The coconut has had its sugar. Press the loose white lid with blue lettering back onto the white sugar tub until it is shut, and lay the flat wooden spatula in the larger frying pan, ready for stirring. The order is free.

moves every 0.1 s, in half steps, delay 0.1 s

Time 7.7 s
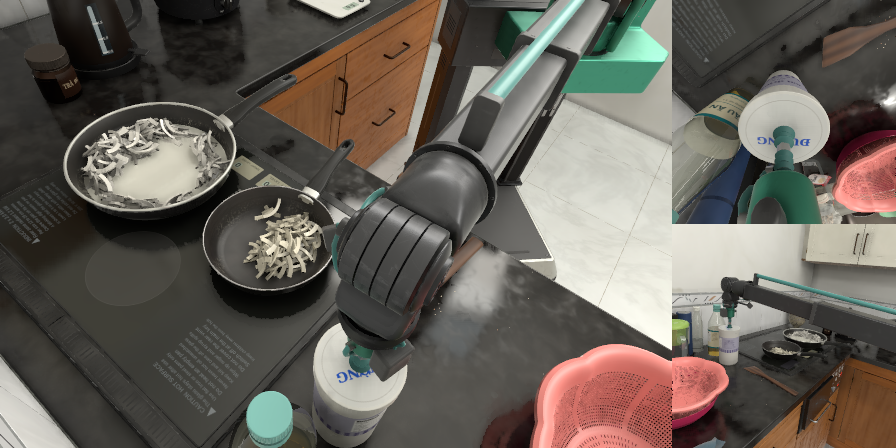C551 R515612291500600500581500559000e529566311

R500518500
R500516500
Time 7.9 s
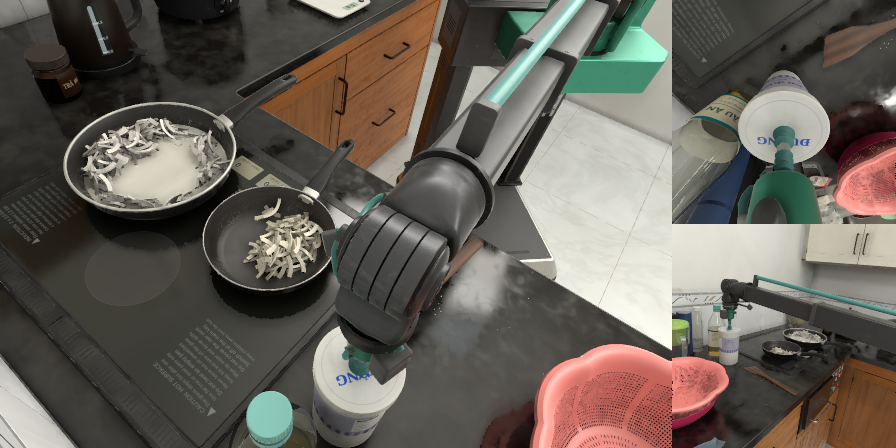C551 R515613291500600500581500559000e529567311

R500516500
hold
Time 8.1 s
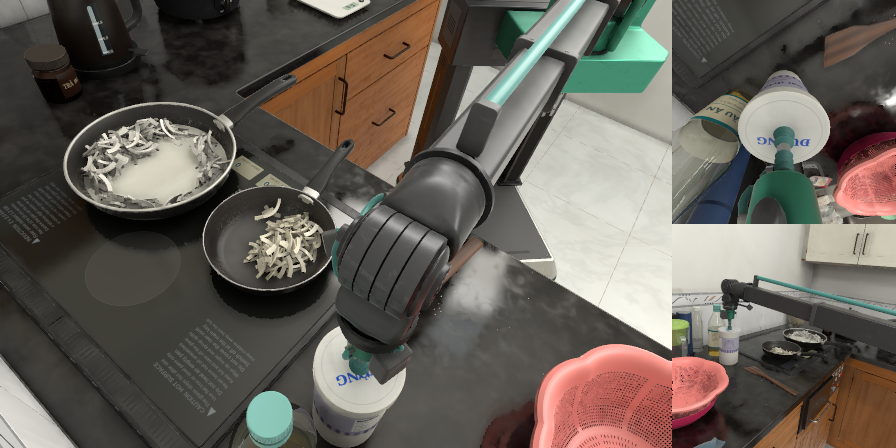C551 R515613291500600500581500559000e529568311

hold
R500516500
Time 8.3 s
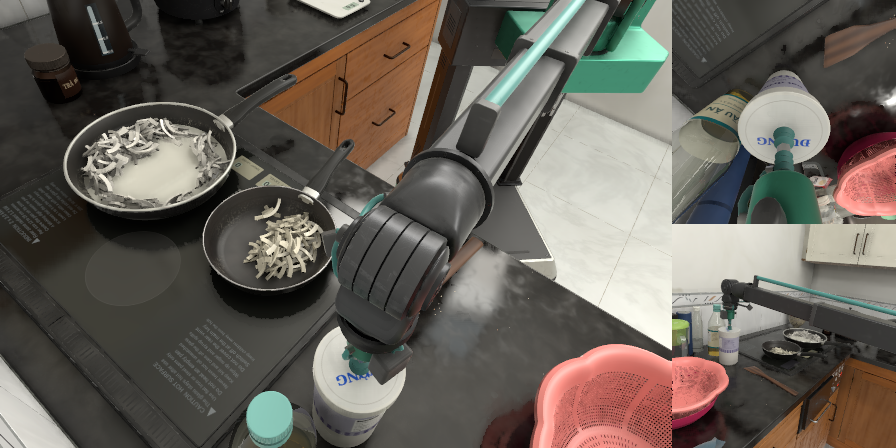C551 R515614291500600500581500559000e529568311

R500526500
R500534500
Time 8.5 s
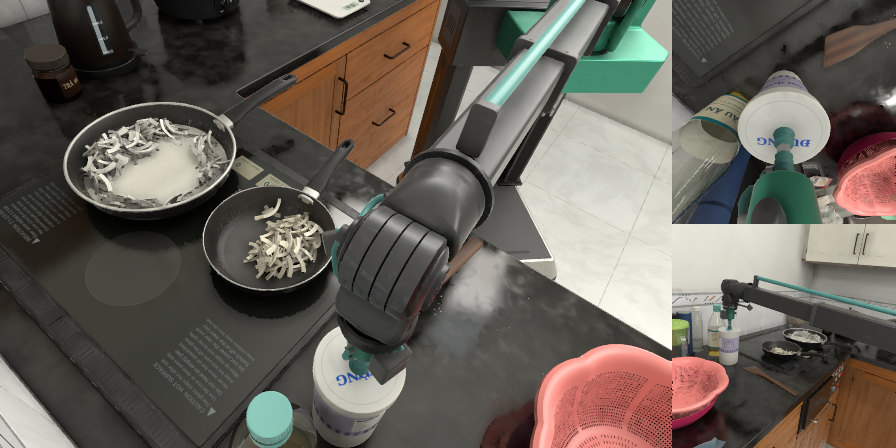C551 R515614291500600500581500559000e529568311

R500538500
R500536500
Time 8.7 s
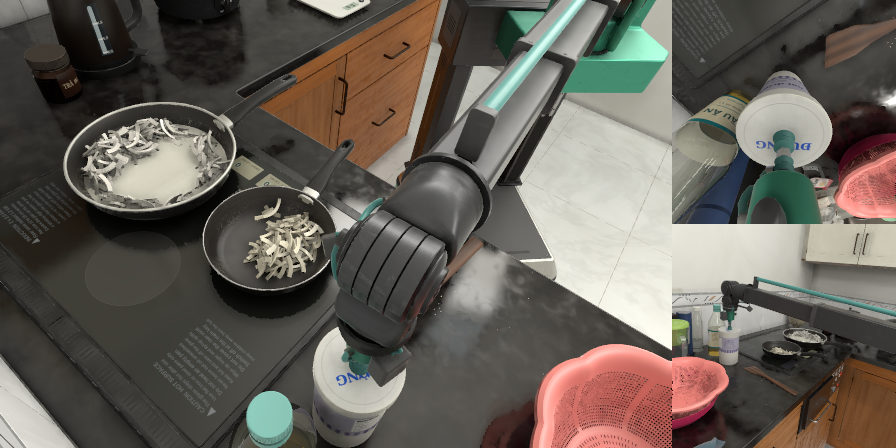C551 R515615291500600500581500559000e529569311

R500536500
R500538500
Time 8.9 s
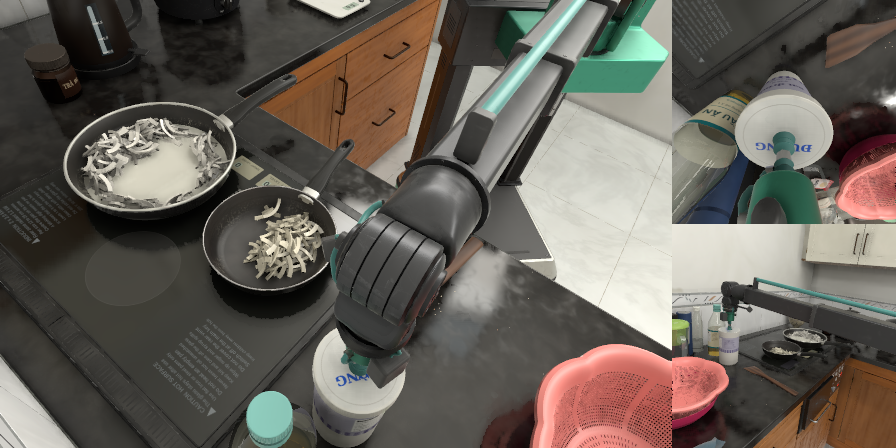C551 R515616291500600500581500559000e529570311

hold
R500538500
hold
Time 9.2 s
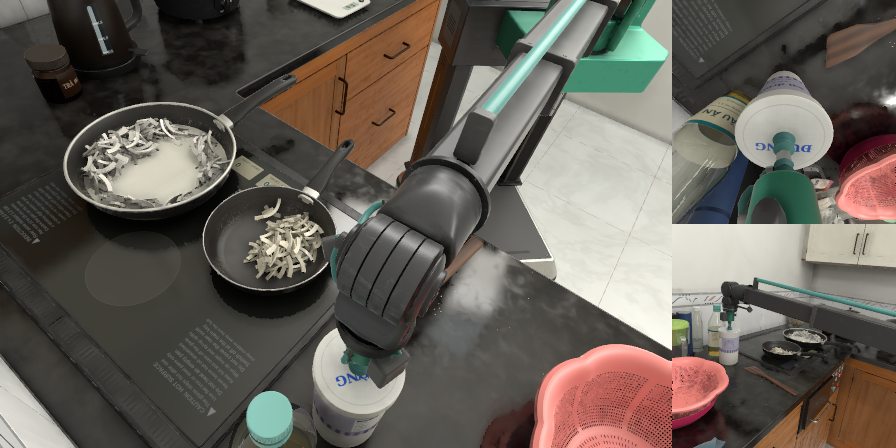C551 R515616291500600500581500559000e529570311

hold
R499510498
R500512500
R500504500
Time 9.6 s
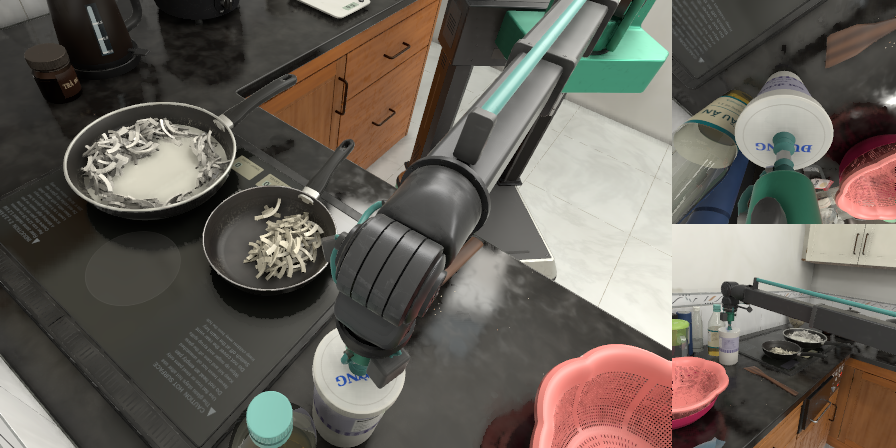C551 R515616291500600500581500559000e529570311

R500494500
R500492500
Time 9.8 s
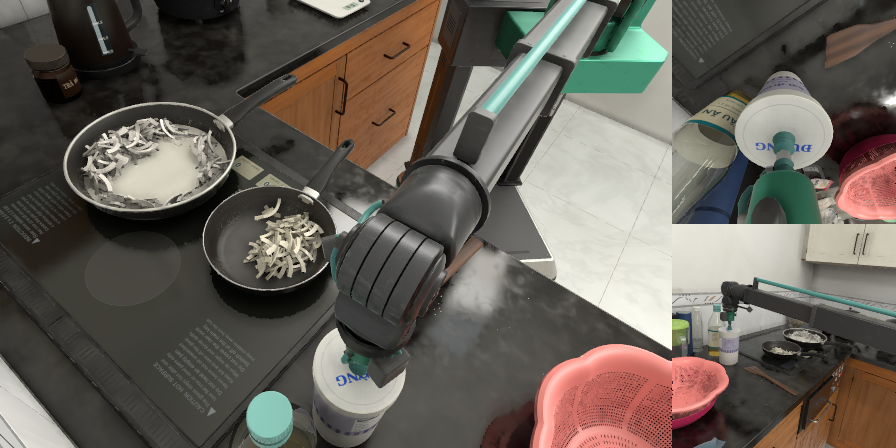C551 R515616291500600500581500559000e529570311

hold
hold
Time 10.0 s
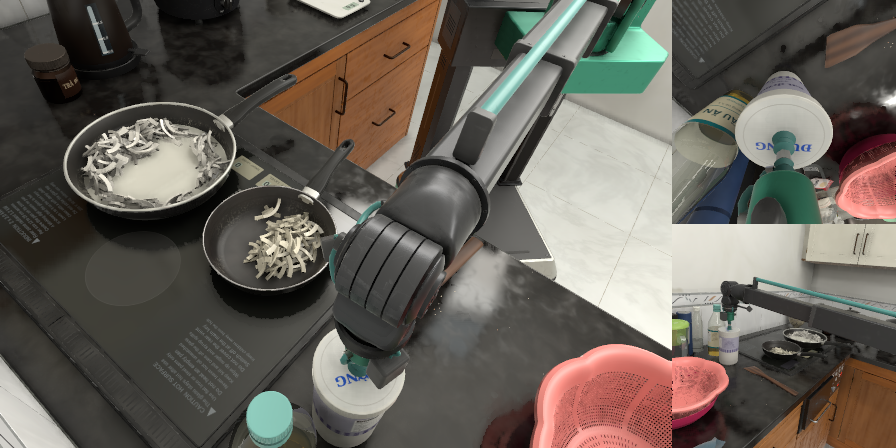C551 R515615291500600500581500559000e529569311

hold
hold
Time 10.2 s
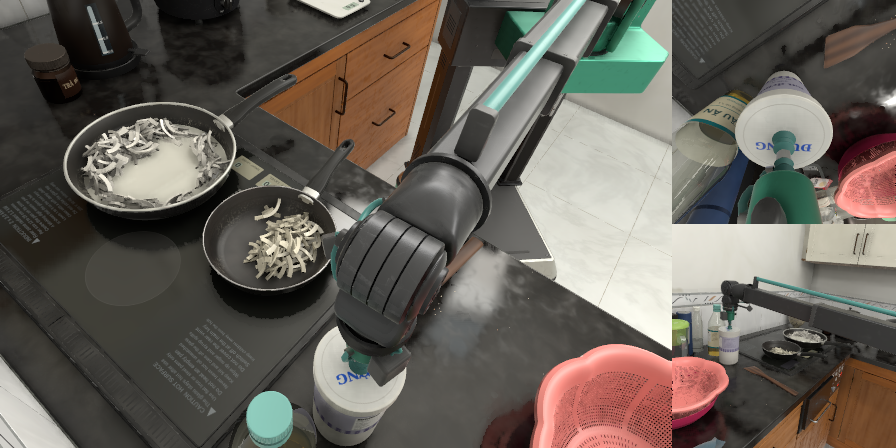C551 R515615291500600500581500559000e529569312

R500504500
R500508500500500500530
